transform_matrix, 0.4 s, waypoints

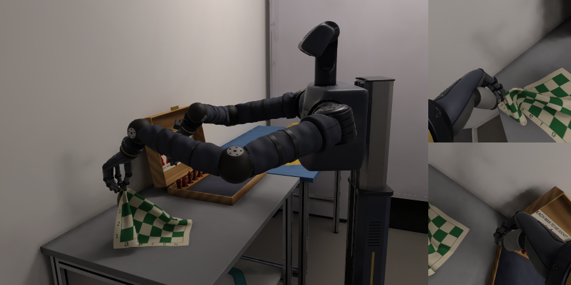R 593 -56 198, 2 0 -100, 90 -44 2, 0, tips 14 44 124, 22 53 126, 4 53 125, -13 52 122, -28 53 109. L 714 194 195, 1 -1 -100, -90 43 -2, 0, tips 16 -45 123, 21 -57 126, 4 -54 124, -12 -51 122, -28 -52 109. Base. Camera 328 1277 608, 8 -97 -24, -100 -7 -4
right matrix: 0.440 0.898 0.018 0.593 0.898 -0.440 -0.004 -0.056 0.004 0.018 -1.000 0.198; gripper: 0.000; thumb: 0.014 0.044 0.124; index: 0.022 0.053 0.126; middle: 0.004 0.053 0.125; ring: -0.013 0.052 0.122; little: -0.028 0.053 0.109
left matrix: -0.428 -0.904 0.013 0.714 -0.904 0.428 -0.008 0.194 0.001 -0.015 -1.000 0.195; gripper: 0.000; thumb: 0.016 -0.045 0.123; index: 0.021 -0.057 0.126; middle: 0.004 -0.054 0.124; ring: -0.012 -0.051 0.122; little: -0.028 -0.052 0.109
base: 0.000 0.000 0.000

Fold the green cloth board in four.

right matrix: 0.604 0.797 0.016 0.568 0.797 -0.604 -0.007 0.010 0.004 0.017 -1.000 0.164; gripper: 0.050; thumb: 0.014 0.014 0.124; index: 0.021 0.078 0.126; middle: 0.004 0.079 0.125; ring: -0.012 0.076 0.122; little: -0.028 0.078 0.110
left matrix: -0.494 -0.869 0.017 0.732 -0.870 0.494 -0.014 0.217 0.003 -0.021 -1.000 0.145; thumb: 0.017 -0.060 0.115; index: 0.020 -0.043 0.121; middle: 0.004 -0.051 0.123
